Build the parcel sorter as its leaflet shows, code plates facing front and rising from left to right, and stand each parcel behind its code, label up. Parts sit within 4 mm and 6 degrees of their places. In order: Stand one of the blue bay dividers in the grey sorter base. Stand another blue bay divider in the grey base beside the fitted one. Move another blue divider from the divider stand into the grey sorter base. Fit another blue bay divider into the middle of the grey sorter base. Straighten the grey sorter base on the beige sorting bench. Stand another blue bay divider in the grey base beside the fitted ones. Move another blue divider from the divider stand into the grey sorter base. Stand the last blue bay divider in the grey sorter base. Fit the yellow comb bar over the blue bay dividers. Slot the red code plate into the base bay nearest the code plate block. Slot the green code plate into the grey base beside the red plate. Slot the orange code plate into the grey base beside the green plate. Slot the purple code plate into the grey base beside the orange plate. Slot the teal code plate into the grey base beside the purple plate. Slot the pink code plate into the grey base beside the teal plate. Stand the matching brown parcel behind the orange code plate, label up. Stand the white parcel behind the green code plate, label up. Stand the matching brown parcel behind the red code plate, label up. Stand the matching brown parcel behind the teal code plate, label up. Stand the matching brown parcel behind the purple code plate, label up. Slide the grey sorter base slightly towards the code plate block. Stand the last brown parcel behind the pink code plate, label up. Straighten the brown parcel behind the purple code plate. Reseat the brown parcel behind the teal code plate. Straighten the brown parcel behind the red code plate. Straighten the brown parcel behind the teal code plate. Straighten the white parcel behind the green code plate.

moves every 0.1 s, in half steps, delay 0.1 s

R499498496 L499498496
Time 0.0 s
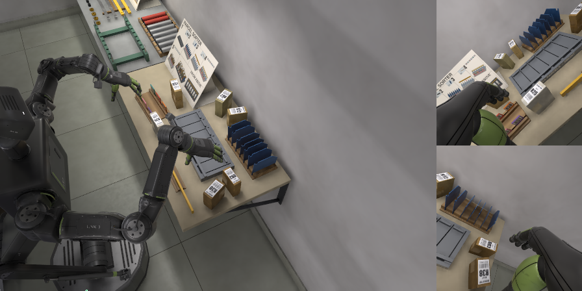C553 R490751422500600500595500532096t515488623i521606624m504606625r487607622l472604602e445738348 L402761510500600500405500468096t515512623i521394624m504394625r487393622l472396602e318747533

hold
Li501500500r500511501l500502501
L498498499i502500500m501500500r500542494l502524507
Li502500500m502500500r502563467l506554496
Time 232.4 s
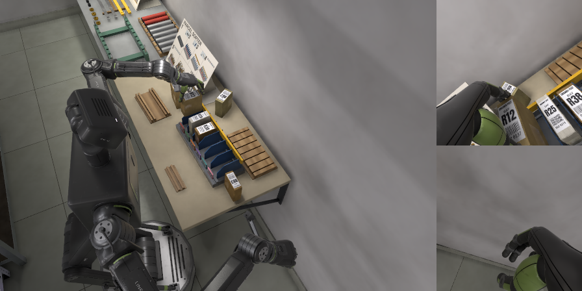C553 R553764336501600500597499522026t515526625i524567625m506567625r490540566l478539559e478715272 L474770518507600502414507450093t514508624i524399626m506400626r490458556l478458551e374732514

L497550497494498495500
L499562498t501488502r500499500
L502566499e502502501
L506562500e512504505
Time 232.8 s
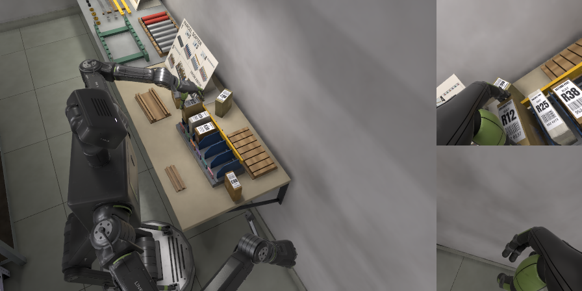C553 R553764336502600500597498522026t515526625i524567625m506567625r490540566l478539559e478715272 L474782518508600500414507449092t514507624i524399626m506401626r490457556l478458551e373732514

L507548502
L502534501
L500516500
hold
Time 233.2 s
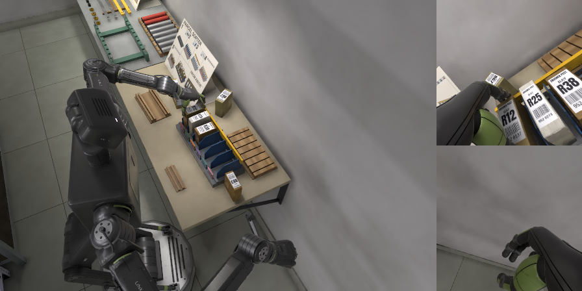C553 R553764336501600500597499522026t515526625i524567625m506567625r490540566l478539559e478715272 L475791519508600500414507449092t514507624i524399626m506401626r490457556l478458551e375732515

hold
hold
L500502500501502496500
L501506502500504494500
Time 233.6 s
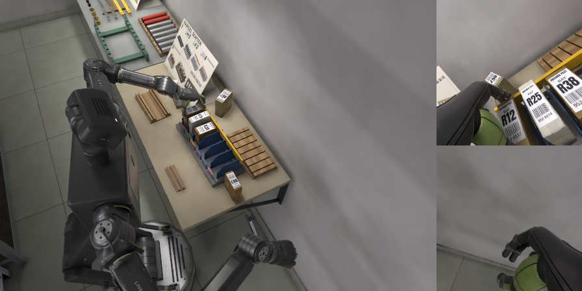C553 R553764336501600500597498522026t515526625i524567625m506567625r490540566l478539559e478715272 L476792519510600500414509450092t514508624i524399626m506401626r490457556l478458551e375732515

L498506501
L499506498
L499504498
L499502498
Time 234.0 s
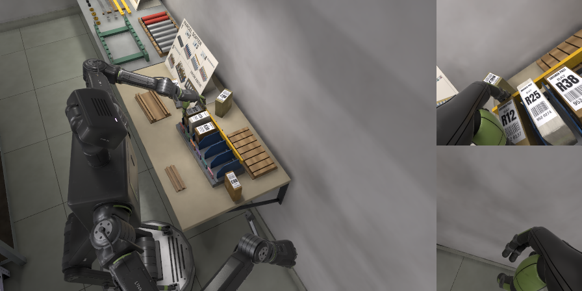C553 R553764336501600500597498522026t515526625i524567625m506567625r490540566l478539559e478715272 L476793519511599500414509451092t514508624i524399626m506401626r490457556l478458551e375732515

hold
hold
Lt498505499i501494498m500494500r500502500l501501501
Lt497506498m500493499
Lt497507498i501493498
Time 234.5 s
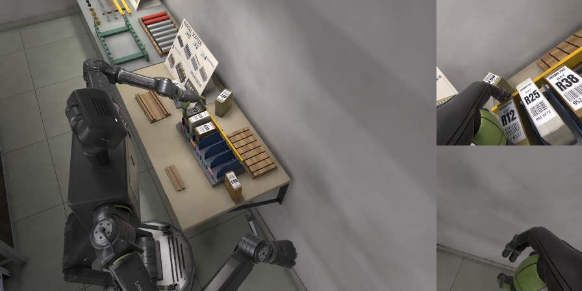C553 R553764336501600500597498522026t515526625i524567625m506567625r490540566l478539559e478715272 L476793519511599500414509451096t513511623i524396625m506397626r490459557l479459552e375732515

L498498501t498509496i500495498m500494499r500502501l501501501
Lt500504499i498497499m499496500
Lt501500500i497500500l501501501
Lt501497501i498501500m498498500r500502501l501501501
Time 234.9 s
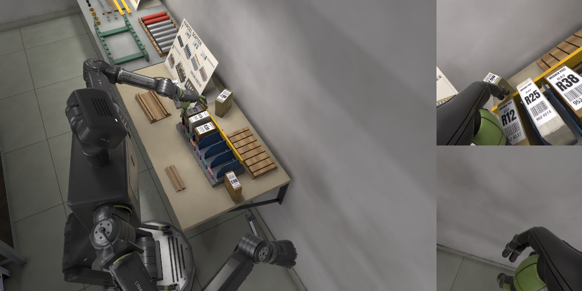C553 R553764336501600500597498522026t515526625i524567625m506567625r490540566l478539559e478715272 L476793520511599500414509451096t511518620i524391623m506391625r490460558l479460553e375732515

Li499500500m499499500
Lt500499501l501501501
Ll501501501
hold
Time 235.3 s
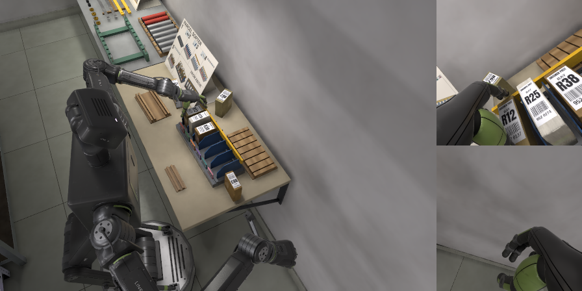C553 R553764336501600500597498522026t515526625i524567625m506567625r490540566l478539559e478715272 L476793520511599500414509451096t512515622i522391623m504390625r490462559l479462554e375732515

hold
L498476499
L501456502500496500500
L512458511498478499500
